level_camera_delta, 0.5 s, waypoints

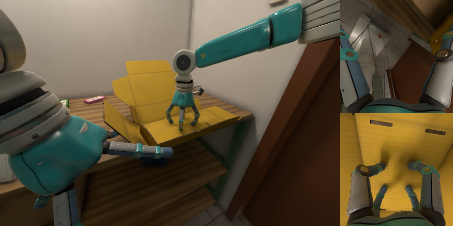R 47 237 376, -1 100 -1, -17 -1 -99, 66, tips 0 -39 123, 41 0 123, 0 40 123, -40 0 123. L -94 189 112, 29 95 15, -22 -8 97, 126, tips 0 104 100, 104 0 100, 0 -104 100, -104 0 100. Base. Head -16 28. Camera 1102, 0 47 89, 100 0 0

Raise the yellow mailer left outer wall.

R505516497499501501485t500500501i514500502m500495500r499500500 L551480527509500483500t500502497i501500498m500499498r498500498 B500500500 E497499
